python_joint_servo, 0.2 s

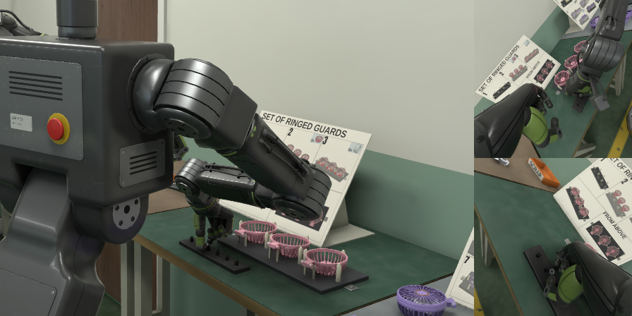R joints 53 15 -88 95 17 -76 77, 452 37 6, 0 -2 -100, 98 18 0, 10, tips 17 29 107, 17 65 108, 7 43 74, -10 40 66, -22 39 60. L joints 113 56 -124 121 81 -35 20, 435 155 193, -1 0 -100, -67 75 0, 11, tips 17 -29 107, 17 -65 108, 7 -44 74, -10 -41 66, -21 -39 60. Torso joints 463. Base. Camera -744 -795 555, 82 52 -22, 54 -84 3
right.servo_j([0.927, 0.254, -1.537, 1.664, 0.304, -1.332, 1.339])
right.gripper.move(0.010)
right.move_thumb(0.017, 0.029, 0.107)
right.move_index(0.017, 0.065, 0.108)
right.move_middle(0.007, 0.043, 0.074)
right.move_ring(-0.010, 0.040, 0.066)
right.move_little(-0.022, 0.039, 0.060)
left.servo_j([1.968, 0.978, -2.169, 2.105, 1.422, -0.612, 0.345])
left.gripper.move(0.011)
left.move_thumb(0.017, -0.029, 0.107)
left.move_index(0.017, -0.065, 0.108)
left.move_middle(0.007, -0.044, 0.074)
left.move_ring(-0.010, -0.041, 0.066)
left.move_little(-0.021, -0.039, 0.060)
torso.move(0.463)
base.move(0.000, 0.000, 0.000)

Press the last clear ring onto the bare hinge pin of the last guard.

right.servo_j([0.928, 0.253, -1.537, 1.664, 0.304, -1.333, 1.339])
right.gripper.move(0.004)
right.move_thumb(0.017, 0.034, 0.107)
right.move_index(0.017, 0.062, 0.108)
right.move_middle(0.007, 0.044, 0.074)
right.move_little(-0.021, 0.039, 0.060)
left.move_index(0.018, -0.065, 0.107)
left.move_middle(0.007, -0.043, 0.073)
base.move(0.000, 0.000, -0.001)
